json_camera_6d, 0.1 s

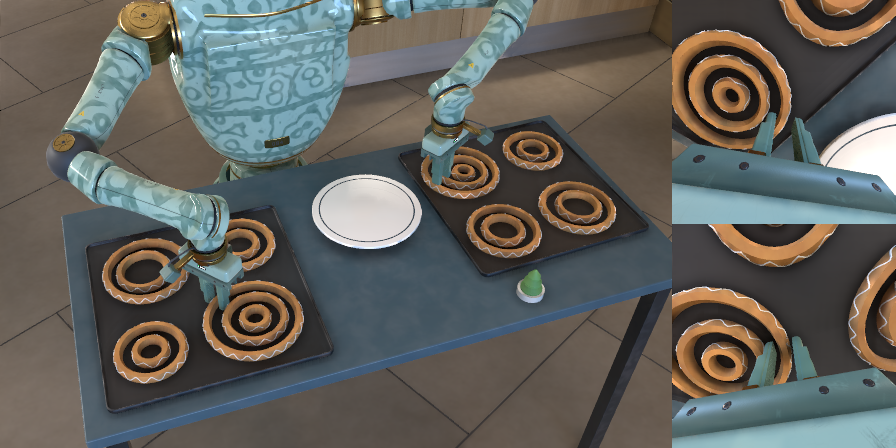R -225 141 1415, 0 73 68, -85 -36 39, 24. L 231 -107 1639, 0 73 68, -65 52 -55, 24. Base. Camera 1084, 0 -73 -68
{"right": {"position": [-0.225, 0.141, 1.415], "rotation": [-0.525, 0.578, -0.625, -0.851, -0.356, 0.386], "gripper": 0.024}, "left": {"position": [0.231, -0.107, 1.639], "rotation": [0.761, 0.442, -0.474, -0.649, 0.521, -0.555], "gripper": 0.024}, "base": [0.000, 0.000, 0.000]}

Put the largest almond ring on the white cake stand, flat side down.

{"right": {"position": [-0.225, 0.142, 1.415], "rotation": [-0.526, 0.577, -0.625, -0.851, -0.356, 0.386], "gripper": 0.016}, "left": {"position": [0.231, -0.107, 1.639], "rotation": [0.761, 0.442, -0.474, -0.649, 0.521, -0.555], "gripper": 0.024}, "base": [0.000, 0.000, 0.000]}
